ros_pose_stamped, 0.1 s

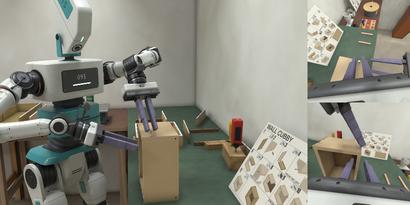R 565 -124 222, 66 67 -34, 71 -70 0, 40. L 607 -77 282, 52 -25 -82, -42 -91 1, 20. Base. Camera 1258 -880 577, -61 77 -20, 79 62 -2
right_pose: {position: {x: 0.5649, y: -0.1236, z: 0.2218}, orientation: {x: -0.754, y: -0.318, z: -0.530, w: 0.222}}
right_gripper: {position: 0.0397}
left_pose: {position: {x: 0.6073, y: -0.0769, z: 0.2824}, orientation: {x: 0.931, y: -0.205, z: 0.296, w: 0.068}}
left_gripper: {position: 0.0203}
base: {forward: 0.0000, left: 0.0000, turn_left: 0.000}

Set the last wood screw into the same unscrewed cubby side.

right_pose: {position: {x: 0.5648, y: -0.1236, z: 0.2218}, orientation: {x: -0.755, y: -0.317, z: -0.529, w: 0.222}}
left_pose: {position: {x: 0.6069, y: -0.0731, z: 0.2954}, orientation: {x: 0.932, y: -0.202, z: 0.295, w: 0.063}}
